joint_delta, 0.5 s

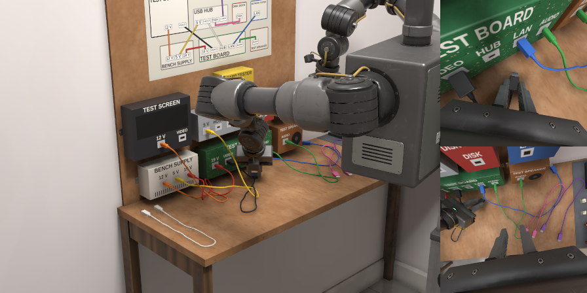R joints 123 37 -118 136 -69 -2 11, 449 -254 216, 26 -2 -97, -9 -100 0, 26. L joints 84 -1 -116 78 -31 -15 -69, 582 -115 22, 33 -47 -82, -82 -57 0, 19. Torso joints 729. Base. Camera -489 1357 780, 60 -73 -35, -78 -63 -2

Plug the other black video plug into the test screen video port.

R498502499494501501492500 L484496495477512511487490 B500500500
